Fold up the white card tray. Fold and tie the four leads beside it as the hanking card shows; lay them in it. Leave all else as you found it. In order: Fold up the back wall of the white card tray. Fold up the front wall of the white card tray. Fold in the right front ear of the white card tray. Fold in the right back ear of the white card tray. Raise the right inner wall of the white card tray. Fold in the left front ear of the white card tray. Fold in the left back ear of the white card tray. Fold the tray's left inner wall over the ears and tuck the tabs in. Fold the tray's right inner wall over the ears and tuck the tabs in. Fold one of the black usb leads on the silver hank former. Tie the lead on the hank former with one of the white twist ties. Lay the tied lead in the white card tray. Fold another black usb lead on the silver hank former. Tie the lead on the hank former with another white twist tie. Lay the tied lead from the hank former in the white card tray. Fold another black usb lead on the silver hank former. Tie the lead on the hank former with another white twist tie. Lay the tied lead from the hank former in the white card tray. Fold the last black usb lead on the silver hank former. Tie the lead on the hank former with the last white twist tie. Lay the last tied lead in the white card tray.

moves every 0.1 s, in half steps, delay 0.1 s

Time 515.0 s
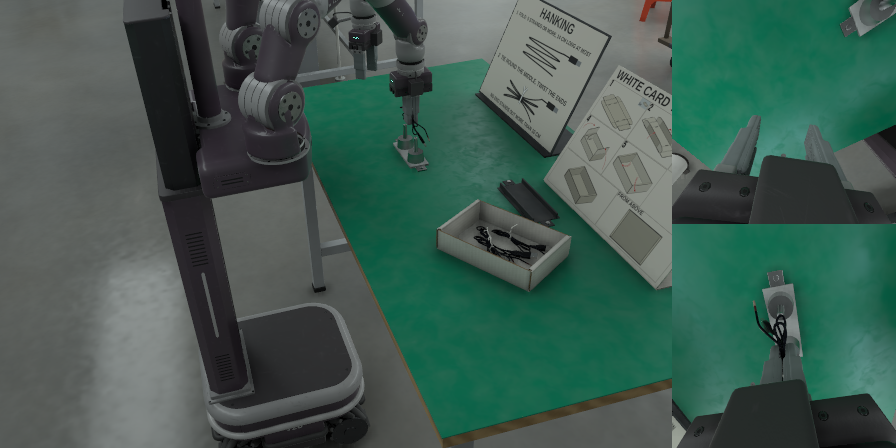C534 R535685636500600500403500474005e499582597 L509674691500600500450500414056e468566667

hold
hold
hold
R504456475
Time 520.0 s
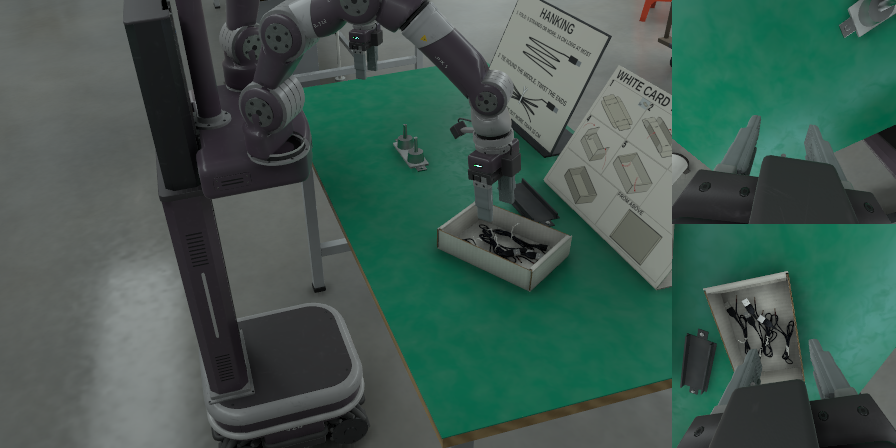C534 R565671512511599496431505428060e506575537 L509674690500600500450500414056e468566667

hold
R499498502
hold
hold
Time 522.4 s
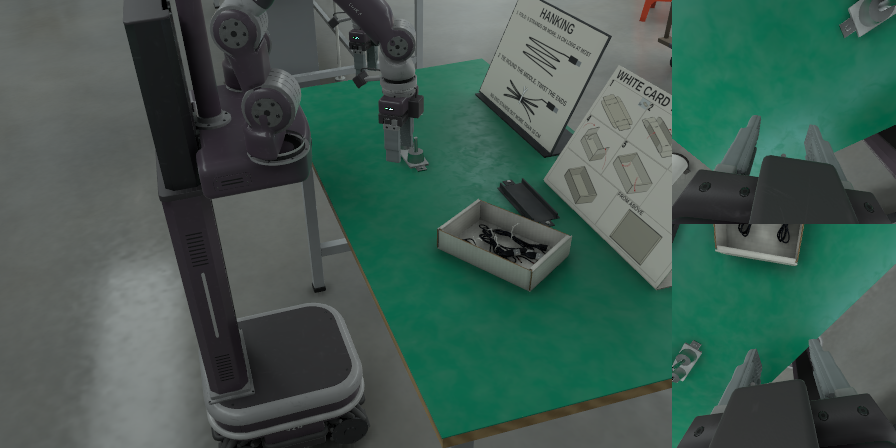C534 R522661552500600500457500410060e470558556 L509674690500600500450500414056e468566667

hold
hold
hold
hold
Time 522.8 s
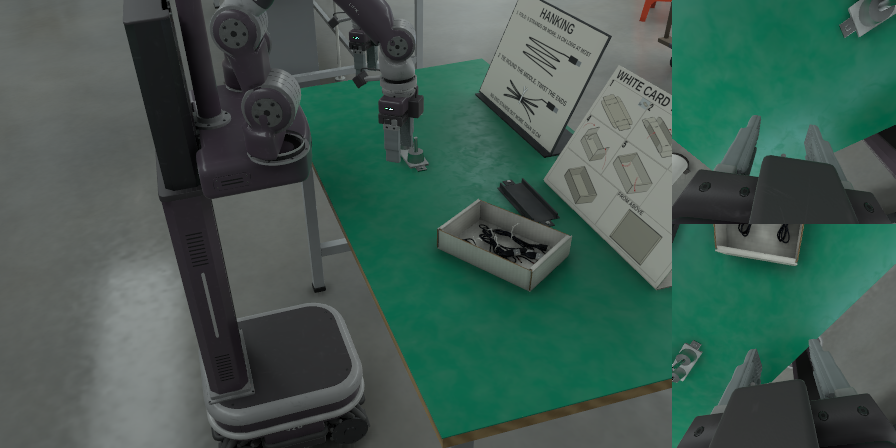C534 R522661552500600500457500410060e470558556 L509674690500600500450500414056e468566667

done
